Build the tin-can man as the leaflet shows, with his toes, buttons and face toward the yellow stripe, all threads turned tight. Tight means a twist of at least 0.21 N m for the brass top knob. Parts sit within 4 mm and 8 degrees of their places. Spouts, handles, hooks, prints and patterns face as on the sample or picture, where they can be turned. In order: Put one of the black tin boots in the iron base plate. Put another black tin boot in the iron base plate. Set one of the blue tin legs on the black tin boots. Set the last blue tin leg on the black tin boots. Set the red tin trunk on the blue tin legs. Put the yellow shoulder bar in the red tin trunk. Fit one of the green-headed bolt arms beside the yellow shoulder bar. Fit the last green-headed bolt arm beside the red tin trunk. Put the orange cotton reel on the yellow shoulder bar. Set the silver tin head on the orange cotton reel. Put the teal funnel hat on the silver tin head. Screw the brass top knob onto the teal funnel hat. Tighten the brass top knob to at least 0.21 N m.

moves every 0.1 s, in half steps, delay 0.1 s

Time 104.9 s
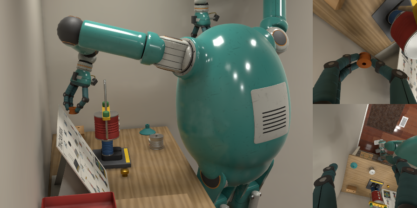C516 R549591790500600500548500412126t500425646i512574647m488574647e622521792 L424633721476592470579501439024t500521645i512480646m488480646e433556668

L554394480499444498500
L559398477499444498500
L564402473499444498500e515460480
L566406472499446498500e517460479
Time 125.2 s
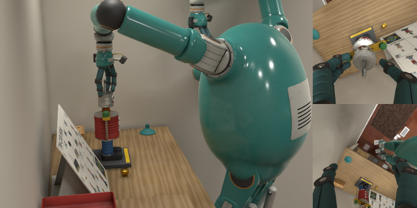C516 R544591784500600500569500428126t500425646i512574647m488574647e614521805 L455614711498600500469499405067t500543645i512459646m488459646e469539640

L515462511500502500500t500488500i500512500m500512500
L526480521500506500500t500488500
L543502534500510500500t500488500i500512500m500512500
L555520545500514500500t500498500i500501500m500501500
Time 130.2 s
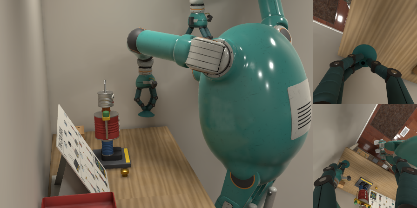C516 R544591784500600500569500428126t500425646i512574647m488574647e614521805 L489650788499600501412500452005t500511645i512489646m488487646e483566715

L463398428499512498500
L461402422497514499500
L459406419497514499500i500511496
L458412417499514498500t500488495m500510496
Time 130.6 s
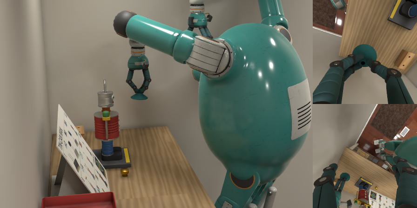C516 R544591784500600500569500428126t500425646i512574647m488574647e614521805 L480628772500600500408500461005t500511645i512489646m488487646e473551697

L455418412500514500500
L451422407498516501500e482454403
L451428403497516499500
L449434401499514498500
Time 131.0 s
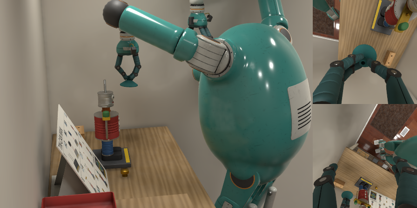C516 R544591784500600500569500428126t500425646i512574647m488574647e614521805 L472612755499600501405500470005t500511645i512489647m488487646e469543681

L447446398499514498500
L447450398500514500500t500489495i500509496m500509496
L452460409498512501500
L460470423497510499500
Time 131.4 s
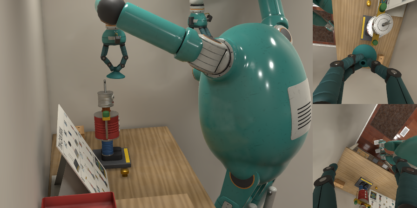C516 R544591784500600500569500428126t500425646i512574647m488574647e614521805 L459598731500600501402500481006t500511645i512489647m488487646e467539654

L473478446497506499500
L483488468498504501500
L491494484
L497498495
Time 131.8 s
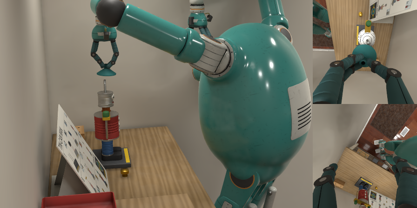C516 R544591784500600500569500428126t500425646i512574647m488574647e614521805 L454594721500600500401500486006t500511645i512489646m488487646e468539647

hold
hold
hold
hold
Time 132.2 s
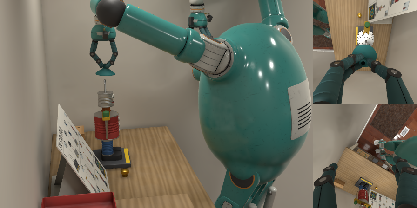C516 R544591784500600500569500428126t500425646i512574647m488574647e614521805 L454594720500600500401500486006t500511645i512489646m488487646e468539646

hold
L499502488501500497500
L498506472499500496500
L497510461500500493500
L496510459499500491500
